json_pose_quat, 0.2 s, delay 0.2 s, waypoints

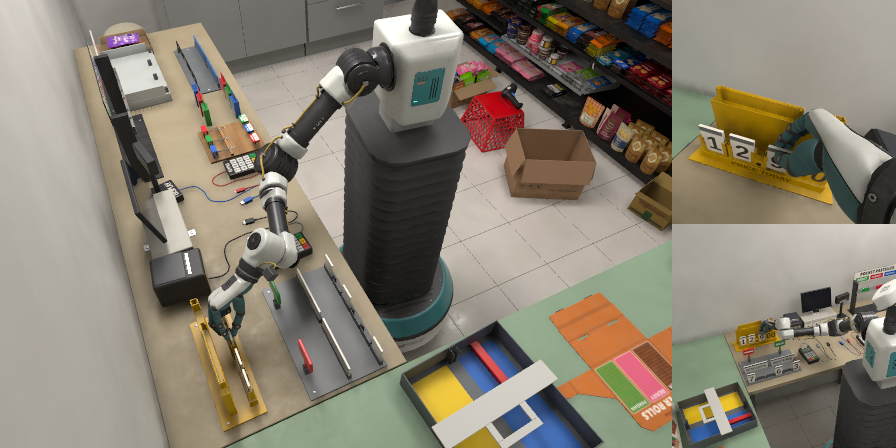R 474 -657 86, 48 -13 -86, 7 -98 19, 0, tips 15 39 124, 23 54 126, 7 54 125, -10 43 56, -22 42 51. Base. Camera 1100 -596 1139, -63 20 -75, 31 95 0
{"arm": {"position": [0.474, -0.657, 0.086], "rotation": [0.084, 0.964, 0.056, 0.246], "gripper": 0.000, "thumb": [0.015, 0.039, 0.124], "index": [0.023, 0.054, 0.126], "middle": [0.007, 0.054, 0.125], "ring": [-0.010, 0.043, 0.056], "little": [-0.022, 0.042, 0.051]}, "base": [0.000, 0.000, 0.000]}

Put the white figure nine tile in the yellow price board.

{"arm": {"rotation": [0.081, 0.964, 0.055, 0.246], "gripper": 0.003, "thumb": [0.016, 0.037, 0.124], "index": [0.024, 0.056, 0.126], "middle": [0.007, 0.056, 0.125], "ring": [-0.010, 0.042, 0.056], "little": [-0.021, 0.041, 0.052]}, "base": [0.000, 0.000, 0.001]}
